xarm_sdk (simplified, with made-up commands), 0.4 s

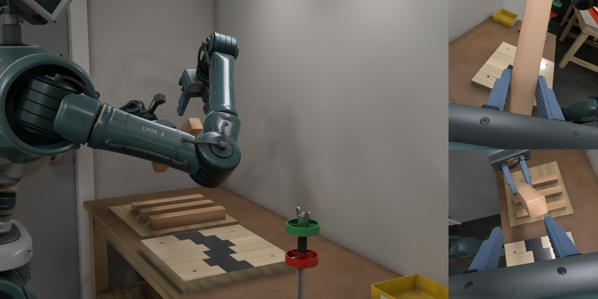R 444 32 355, -1 70 -71, 100 1 0, 58. L 444 186 235, 15 -93 -33, -98 -19 7, 34. Base. Camera -153 -1319 549, 44 88 -20, 89 -45 0
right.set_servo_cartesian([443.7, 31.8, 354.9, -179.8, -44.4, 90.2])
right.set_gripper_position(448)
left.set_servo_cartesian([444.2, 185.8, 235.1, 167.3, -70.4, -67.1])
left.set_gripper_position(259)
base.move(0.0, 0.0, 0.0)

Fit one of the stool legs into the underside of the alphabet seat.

right.set_servo_cartesian([443.5, 31.7, 355.1, -179.8, -44.5, 90.2])
left.set_servo_cartesian([439.1, 153.0, 245.9, 176.2, -75.5, -85.0])
left.set_gripper_position(1)
base.move(-0.1, 0.0, 0.0)
